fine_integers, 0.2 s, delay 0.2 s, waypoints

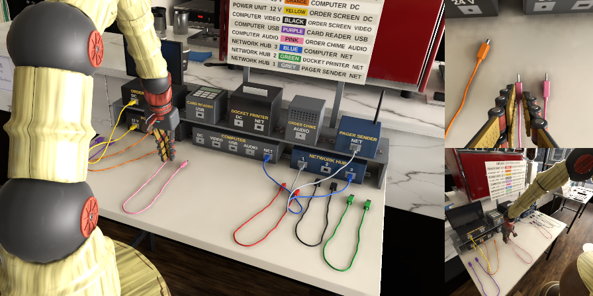R 546 416 39, 17 8 -98, 40 -92 0, 10. Base. Camera -83 -434 682, 62 60 -51, 71 -70 3
54590,41571,3928,-30229,-6250,-2895,976,0,0,0

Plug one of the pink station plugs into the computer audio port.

56873,38268,10926,-30228,-6223,-2916,0,-16,-12,1
